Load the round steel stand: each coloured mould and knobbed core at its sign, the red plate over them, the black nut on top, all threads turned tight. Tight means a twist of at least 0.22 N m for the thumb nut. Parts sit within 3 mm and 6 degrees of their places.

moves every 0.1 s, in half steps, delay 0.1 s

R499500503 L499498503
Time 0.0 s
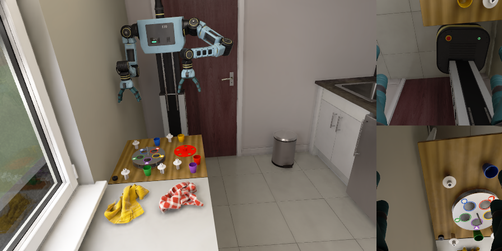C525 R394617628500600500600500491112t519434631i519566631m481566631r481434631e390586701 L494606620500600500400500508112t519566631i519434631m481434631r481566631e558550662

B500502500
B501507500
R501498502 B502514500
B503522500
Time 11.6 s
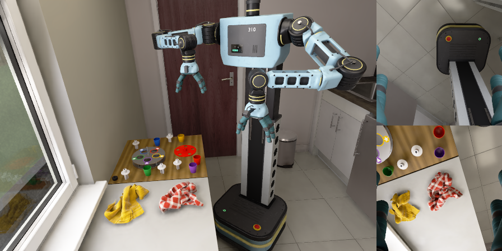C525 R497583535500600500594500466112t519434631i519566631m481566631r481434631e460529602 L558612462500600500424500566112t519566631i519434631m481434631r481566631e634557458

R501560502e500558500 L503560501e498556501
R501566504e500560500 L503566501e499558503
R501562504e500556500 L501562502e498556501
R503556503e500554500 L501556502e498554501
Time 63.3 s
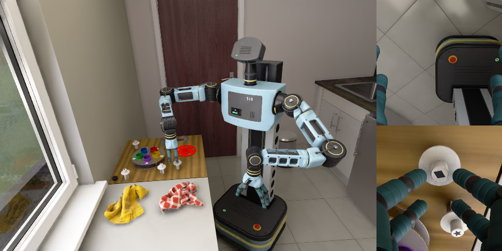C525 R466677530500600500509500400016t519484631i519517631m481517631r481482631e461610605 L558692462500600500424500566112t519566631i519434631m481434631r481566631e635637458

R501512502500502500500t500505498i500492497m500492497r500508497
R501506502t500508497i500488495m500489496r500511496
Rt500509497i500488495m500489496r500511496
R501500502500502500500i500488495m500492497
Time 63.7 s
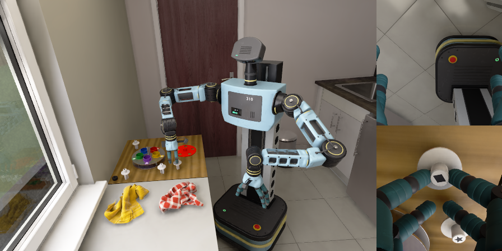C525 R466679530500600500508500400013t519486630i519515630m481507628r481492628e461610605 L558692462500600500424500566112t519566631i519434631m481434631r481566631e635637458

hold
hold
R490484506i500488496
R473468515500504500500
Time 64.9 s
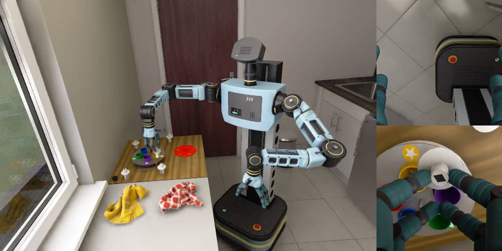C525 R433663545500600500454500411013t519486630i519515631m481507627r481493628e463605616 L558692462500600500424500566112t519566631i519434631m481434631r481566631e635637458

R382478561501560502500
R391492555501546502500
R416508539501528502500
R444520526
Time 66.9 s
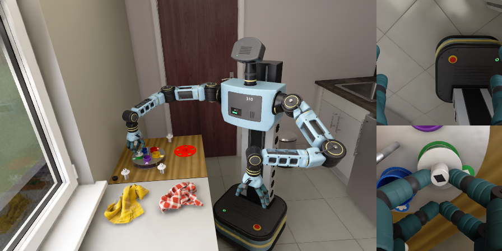C525 R410674556500600500430500429013t519486630i519515631m481507627r481493628e462608611 L558692462500600500424500566112t519566631i519434631m481434631r481566631e635637458

Rt500506498i500490496m500498499r500502499
R503498501t500502500i500497499m500499500r500501500
R503494501t500499500i500501500m500501500r500499500
R503490501t500497500i500503500m500503500r500497500
R508478510t500495500i500505500m500505500r500495500
R518468523500498500500t500483500i500517500m500519502r500481502
R537462550500486500500t500486500i500513500m500520503r500480503
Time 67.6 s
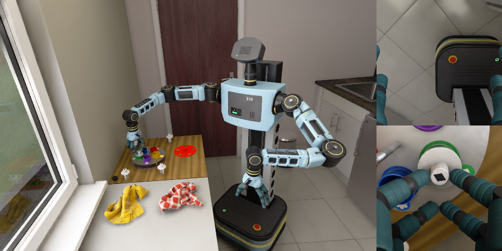C525 R411673557500600500430500429021t519482631i519519631m481510628r481490628e463607613 L558692462500600500424500566112t519566631i519434631m481434631r481566631e635637458

R556464577500472500500t500490500m500517502r500483502
R569470595500454500500m500510501r500490501
R575476604499440498500m500505501
R577482605499430498500
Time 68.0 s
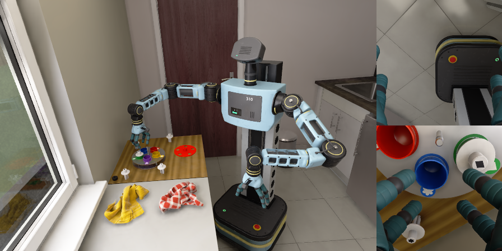C525 R419667569499600500443499418045t519469631i519531631m481529630r481471630e470606630 L558692462500600500424500566112t519566631i519434631m481434631r481566631e635637458

R578486603501424497500
R580492602501422497500m500501500e582500590
R580496602502422499500e590504583
R583500603502426499500e600504579
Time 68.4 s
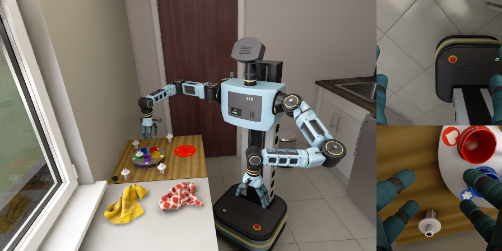C525 R432665586499600500482499402046t519469631i519531631m481531631r481470631e484606646 L558692462500600500424500566112t519566631i519434631m481434631r481566631e634638458

R583506603501432497500e605502571
R579514598501446497500e605500560
R570524586501460497500e595498547
R551530566501476497500e570498531
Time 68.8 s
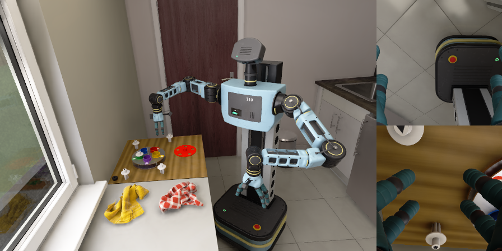C525 R444667603499600500519500402046t519469631i519531631m481531631r481470631e502606657 L558692462500600500424500565112t519566631i519434631m481434631r481566631e634638458

R534532543e543498518
R518524523e520498507
Re508498503
hold
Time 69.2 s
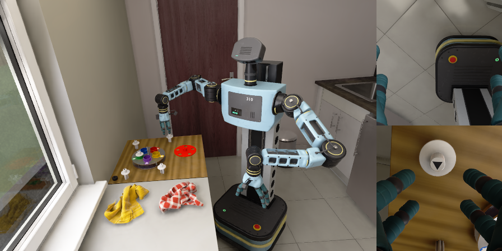C525 R450671610500600500526500404046t519469631i519531631m481531631r481470631e507606659 L558692462500600500424500566112t519566631i519434631m481434631r481566631e634638458

hold
hold
R503512501t500506500i500494500m500494500r500505500
R503524501t500512500i500488500m500488500r500511500
R503530501t500512500i500488500m500488500r500511500
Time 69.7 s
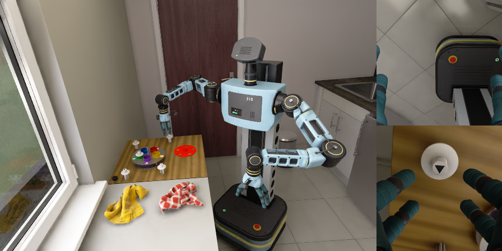C525 R450673610500600500526500403041t519472631i519529631m481529631r481471631e507606659 L558692462500600500424500566112t519566631i519434631m481434631r481566631e634638458

R500530500t500512500i500488500m500488500r500511500
R502524499t500510500i500489500m500489500r500511500
R502518499t500505500i500495500m500495500r500506500
Rt500499500i500501500m500495500r500504500
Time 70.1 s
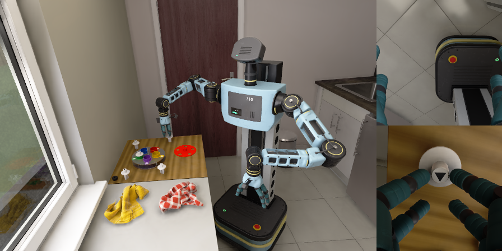C525 R450678610500600500526500403014t519486631i519516631m481515631r481485631e506605659 L558692462500600500424500566112t519566631i519434631m481434631r481566631e634638458

Rt500502499i500497499m500498499r500501500
Rt500506498i500491497m500494498r500505498
Rt500509497i500486495m500490496r500510496
Rt500510496i500485494m500489495r500511495
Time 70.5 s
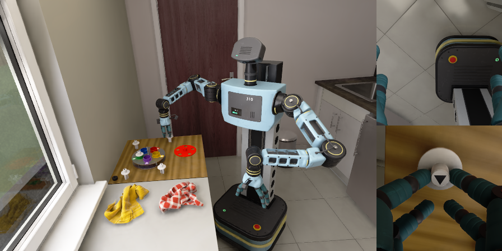C525 R450679610500600500526500403014t519486631i519516631m481511630r481488630e506605659 L558692462500600500424500566112t519566631i519434631m481434631r481566631e634638458

Rr500508497
R502488499t500509497m500495498
R500470494e503506501
R491448478500498500500
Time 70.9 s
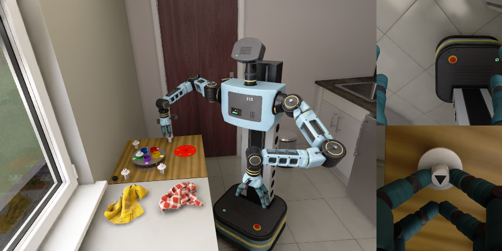C525 R450678610500600500526500403012t519487631i519515631m481506628r481493628e506606659 L558692462500600500424500566112t519566631i519434631m481434631r481566631e634638458

R480430450500496500500
R470424422500492500500
R462428401500486500500
R457436390500484500500
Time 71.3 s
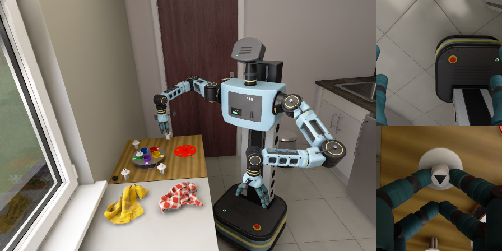C525 R446667601500600500529500404012t519487631i519515631m481506628r481493628e497606655 L558692462500600500424500566112t519566631i519434631m481434631r481566631e634638458

R455446384498482501500
R454454381498480501500
R455462378498478501500
R454468376501478502500
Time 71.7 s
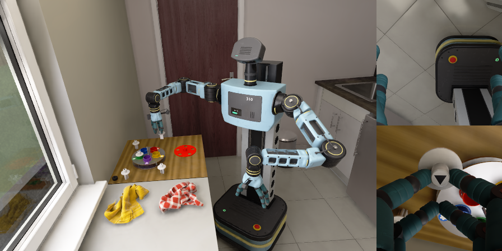C525 R438658582501600500539500408012t519487631i519515631m481506628r481493628e480605642 L558692462500600500424500566112t519566631i519434631m481434631r481566631e634638458

R451476375499478503500
R451484373499480503500e429496388
R451494373499482503500e435492383 Le500498500
R454510381499486503500
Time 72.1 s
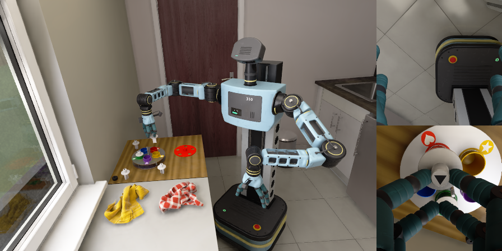C525 R430654561501600500550500413012t519487631i519515631m481506628r481493628e467605624 L558692462500600500424500566112t519566631i519434631m481434631r481566631e634637458

R459526394499488503500
R468540418
R480546448
R488538475
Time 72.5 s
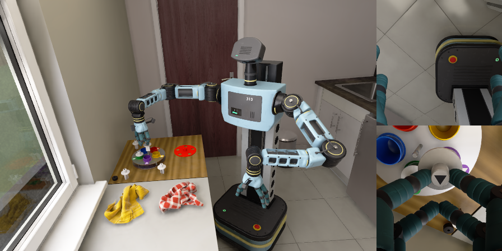C525 R423659544501600501556500417012t519487631i519515631m481506628r481493628e461605609 L558692462500600500424500566112t519566631i519434631m481434631r481566631e635637458

R495524491
hold
hold
hold
